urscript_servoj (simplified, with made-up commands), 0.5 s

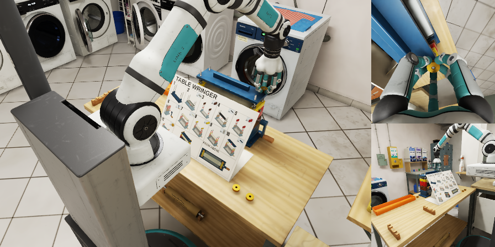R joints 6 40 84 0 56 77, 672 -69 260, 0 0 -100, 12 -99 0, 22, tips 0 -18 146, 18 -5 146, 12 16 146, -11 17 147, -18 -6 146. Torso joints 817. Base. Camera -221 -429 879, 56 50 -67, 66 -75 -1
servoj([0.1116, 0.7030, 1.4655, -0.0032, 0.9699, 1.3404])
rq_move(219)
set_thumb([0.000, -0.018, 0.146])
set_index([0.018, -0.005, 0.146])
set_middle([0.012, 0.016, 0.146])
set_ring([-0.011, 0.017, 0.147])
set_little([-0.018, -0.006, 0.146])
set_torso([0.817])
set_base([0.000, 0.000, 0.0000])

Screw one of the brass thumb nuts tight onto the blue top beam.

servoj([0.1132, 0.7059, 1.4629, -0.0023, 0.9664, 2.3813])
rq_move(243)
set_thumb([0.000, 0.000, 0.135])
set_index([-0.008, 0.002, 0.129])
set_middle([-0.012, -0.004, 0.126])
set_ring([0.006, -0.010, 0.126])
set_little([0.009, 0.008, 0.126])
